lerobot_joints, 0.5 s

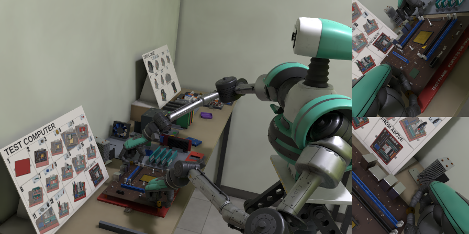R joints 68 51 -88 87 42 -43 55, 583 -247 850, 3 1 -100, 100 2 3, 3, tips 14 35 106, 18 60 108, 6 45 63, -10 42 57, -22 42 51. L joints 39 35 -62 106 34 -58 24, 452 20 851, 1 -2 -100, -78 62 -2, 3, tips 22 -35 106, 18 -60 109, 6 -45 62, -10 -42 56, -22 -41 51. Torso joints 318. Base. Camera 434 1057 1565, -1 -94 -35, -99 -3 10
{"right_j1.pos": 67.8, "right_j2.pos": 51.5, "right_j3.pos": -87.9, "right_j4.pos": 86.8, "right_j5.pos": 42.5, "right_j6.pos": -43.4, "right_j7.pos": 54.8, "right_grip.pos": 3, "right_thumb_x.pos": 14.4, "right_thumb_y.pos": 34.7, "right_thumb_z.pos": 106.1, "right_index_x.pos": 18.5, "right_index_y.pos": 60.2, "right_index_z.pos": 107.8, "right_middle_x.pos": 6.5, "right_middle_y.pos": 45.1, "right_middle_z.pos": 62.8, "right_ring_x.pos": -9.6, "right_ring_y.pos": 41.6, "right_ring_z.pos": 56.8, "right_little_x.pos": -21.8, "right_little_y.pos": 41.6, "right_little_z.pos": 51.3, "left_j1.pos": 39.2, "left_j2.pos": 35.4, "left_j3.pos": -61.6, "left_j4.pos": 106.4, "left_j5.pos": 33.5, "left_j6.pos": -57.7, "left_j7.pos": 24.0, "left_grip.pos": 3, "left_thumb_x.pos": 21.8, "left_thumb_y.pos": -34.8, "left_thumb_z.pos": 106.4, "left_index_x.pos": 17.9, "left_index_y.pos": -60.2, "left_index_z.pos": 108.6, "left_middle_x.pos": 6.4, "left_middle_y.pos": -45.1, "left_middle_z.pos": 62.4, "left_ring_x.pos": -10.0, "left_ring_y.pos": -42.3, "left_ring_z.pos": 56.0, "left_little_x.pos": -21.8, "left_little_y.pos": -41.4, "left_little_z.pos": 51.0, "t1.pos": 318.4, "forward.pos": 0.0, "left.pos": 0.0, "turn_left.pos": 0.0}

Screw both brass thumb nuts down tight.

{"right_j1.pos": 72.9, "right_j2.pos": 52.3, "right_j3.pos": -94.0, "right_j4.pos": 79.7, "right_j5.pos": 76.9, "right_j6.pos": -30.0, "right_j7.pos": 5.9, "right_grip.pos": 6, "right_thumb_x.pos": 14.3, "right_thumb_y.pos": 32.5, "right_thumb_z.pos": 106.2, "right_index_x.pos": 18.4, "right_index_y.pos": 62.3, "right_index_z.pos": 107.9, "right_middle_x.pos": 6.5, "right_middle_y.pos": 44.5, "right_middle_z.pos": 62.5, "right_ring_x.pos": -9.8, "right_ring_y.pos": 41.1, "right_ring_z.pos": 57.4, "right_little_x.pos": -21.3, "right_little_y.pos": 40.8, "right_little_z.pos": 51.8, "left_j1.pos": 32.5, "left_j2.pos": 26.5, "left_j3.pos": -58.8, "left_j4.pos": 108.4, "left_j5.pos": 7.9, "left_j6.pos": -77.3, "left_j7.pos": 55.3, "left_grip.pos": 7, "left_thumb_x.pos": 21.8, "left_thumb_y.pos": -32.5, "left_thumb_z.pos": 106.5, "left_index_x.pos": 17.9, "left_index_y.pos": -63.4, "left_index_z.pos": 108.8, "left_middle_x.pos": 6.5, "left_middle_y.pos": -44.3, "left_middle_z.pos": 63.0, "left_ring_x.pos": -10.6, "left_ring_y.pos": -41.8, "left_ring_z.pos": 56.5, "left_little_x.pos": -21.8, "left_little_y.pos": -40.4, "left_little_z.pos": 52.1, "t1.pos": 317.7, "forward.pos": 0.0, "left.pos": 0.0, "turn_left.pos": 0.0}
